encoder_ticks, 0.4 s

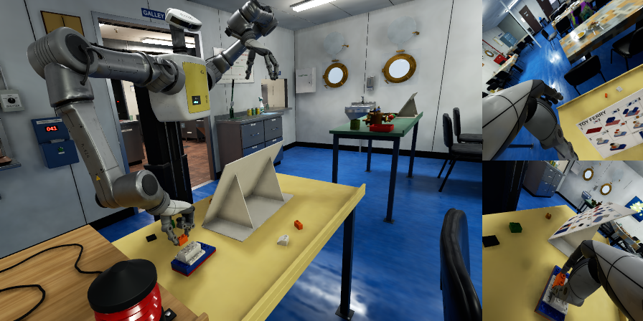R joints 27 96 -101 96 1 37 25, 289 -529 84, 0 3 -100, 25 97 3, 13, tips 15 30 134, 16 71 135, 7 48 68, -11 47 60. L joints 121 44 -81 114 -87 78 -94, 432 -42 542, -9 5 -99, -97 21 10, 104, tips 9 10 133, 25 -112 135, 6 -113 135, -11 -113 131. Torso joints 821. Base. Camera 683 -1054 477, -32 91 -27, 95 31 -8
2356,3137,901,3140,2062,2467,2333,13,15,30,134,16,71,135,7,48,68,-11,47,60,3430,2549,1127,3350,1058,2940,973,104,9,10,133,25,-112,135,6,-113,135,-11,-113,131,821,0,0,2048

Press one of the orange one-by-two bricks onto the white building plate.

2388,3126,860,3132,2075,2464,2311,0,18,63,121,22,39,122,7,48,68,-11,46,60,3432,2550,1128,3349,1060,2941,971,104,9,10,133,25,-112,135,6,-113,135,-11,-113,131,819,0,0,2048
